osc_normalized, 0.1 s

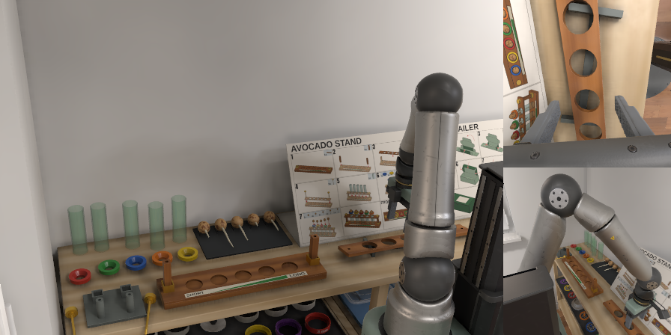R -135 -366 91, 3 0 -100, -5 100 0, 69. Base. Camera 764 865 985, -30 -84 -45, -95 33 3

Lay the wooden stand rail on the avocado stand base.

[-0.071, -0.006, -0.055, 0.002, 0.010, 0.001, -0.29, 0.000, 0.000, 0.000]
